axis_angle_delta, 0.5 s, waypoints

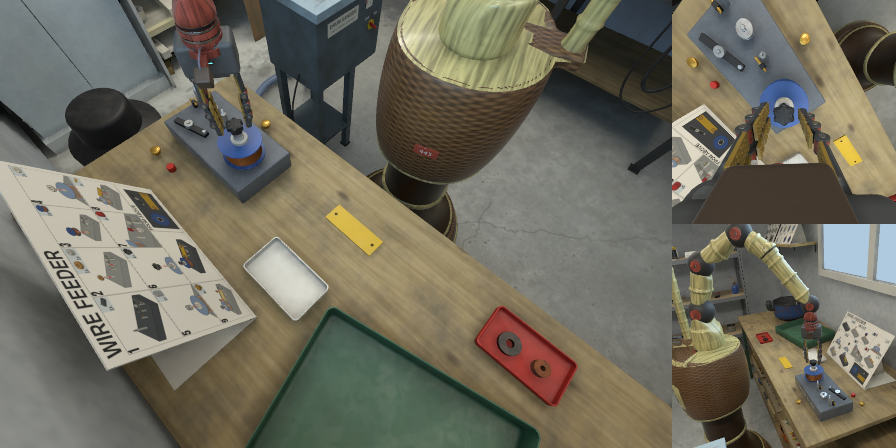R 398 -390 935, 0 -1 -100, -60 80 -1, 47. Camera 748 3 1438, -40 -17 -90, -43 90 2

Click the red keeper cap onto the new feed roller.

position: 2.5 -5.0 3.4; rotation: -0.01 0.03 1.00 8.7; gripper: 3.2
